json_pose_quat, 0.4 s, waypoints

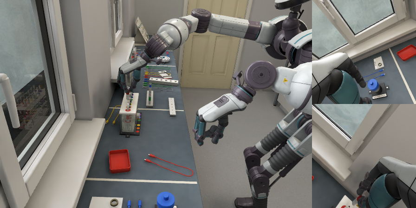R 878 203 265, 11 -4 -99, 96 27 10, 2, tips 21 44 153, 34 66 155, 9 68 154. L 525 627 307, 0 1 -100, -93 -38 0, 15, tips 22 -34 153, 23 -83 155, 9 -54 93. Base. Camera 643 1279 777, 8 -88 -48, -99 -11 4
{"right": {"position": [0.878, 0.203, 0.265], "rotation": [0.059, 0.602, 0.796, 0.017], "gripper": 0.002, "thumb": [0.021, 0.044, 0.153], "index": [0.034, 0.066, 0.155], "middle": [0.009, 0.068, 0.154]}, "left": {"position": [0.525, 0.627, 0.307], "rotation": [0.003, -0.830, 0.558, 0.001], "gripper": 0.015, "thumb": [0.022, -0.034, 0.153], "index": [0.023, -0.083, 0.155], "middle": [0.009, -0.054, 0.093]}, "base": [0.000, 0.000, 0.000]}

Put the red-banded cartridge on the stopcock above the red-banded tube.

{"right": {"position": [0.878, 0.201, 0.261], "rotation": [0.059, 0.602, 0.796, 0.019], "gripper": 0.000, "thumb": [0.023, 0.057, 0.149], "index": [0.032, 0.059, 0.153], "middle": [0.009, 0.063, 0.152]}, "left": {"position": [0.525, 0.626, 0.307], "gripper": 0.014, "thumb": [0.021, -0.033, 0.153]}}
